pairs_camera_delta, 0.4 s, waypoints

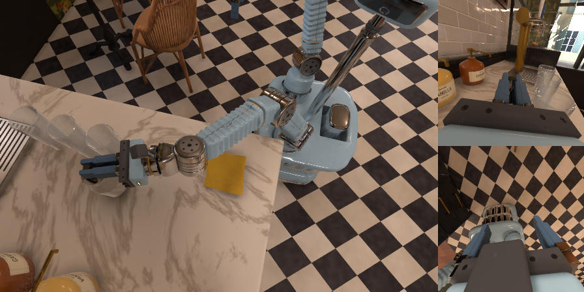R 77 -582 980, 0 37 93, 25 -90 36, 94. L -283 49 509, -99 12 -9, -14 -89 43, 14. Camera 1581, 0 -37 -93

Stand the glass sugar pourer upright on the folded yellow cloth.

R: position x=+0 y=+0 z=+0 rotation rx=+0.0 ry=-0.1 rz=+0.0 | L: position x=+32 y=+6 z=-11 rotation rx=-0.2 ry=+1.5 rz=+4.9 grip=-14
